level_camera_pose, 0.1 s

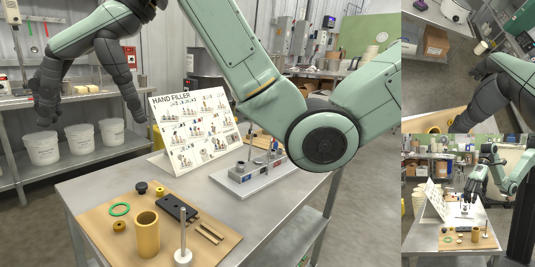R -164 102 340, 0 100 0, -99 0 -14, 115, tips 19 -13 148, 27 125 149, 5 126 150, -16 126 145. Base. Camera 437, 1 36 93, 100 -3 0
R459526335500600500401500486115t500500500i500500500m500500500r500500500 B500500500

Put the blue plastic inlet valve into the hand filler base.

B501500443
